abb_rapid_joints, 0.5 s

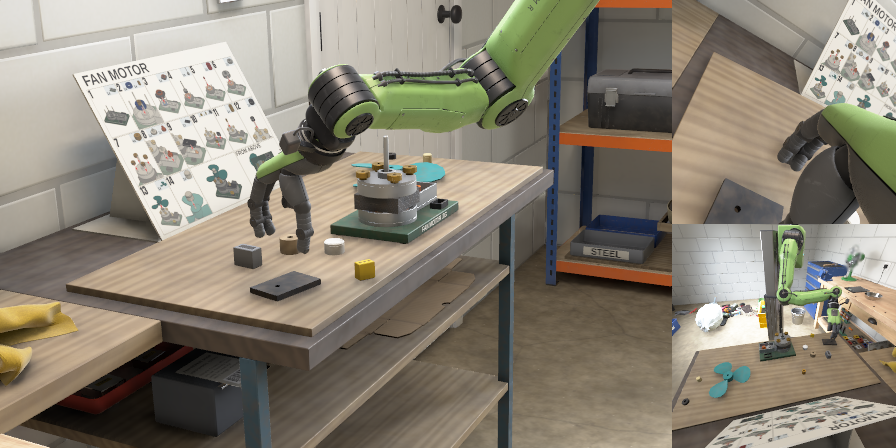R joints -5 41 109 -102 88, 384 -466 90, -1 -6 -100, 10 -99 6, 66, tips 15 6 124, 23 87 126, 6 87 125, -10 41 66. Torso joints 790. Base. Camera 1057 640 491, -54 -79 -29, -82 57 -4
MoveAbsJ [-4.7,40.8,108.6,-101.9,88.4], vmax, fine, tool0;
g_MoveTo 66.0;
Set_thumb [15.2,6.2,124.4];
Set_index [23.4,87.2,125.6];
Set_middle [6.2,87.0,125.1];
Set_ring [-10.0,40.5,66.1];
Set_torso [790.0];
Set_base [0.0,0.0,0.0];

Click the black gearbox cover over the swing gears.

MoveAbsJ [-5.7,39.6,105.6,-97.2,88.3], vmax, fine, tool0;
g_MoveTo 65.7;
Set_thumb [15.3,5.8,124.4];
Set_index [23.5,87.5,125.6];
Set_middle [6.1,87.2,125.2];
Set_ring [-9.9,40.4,65.3];
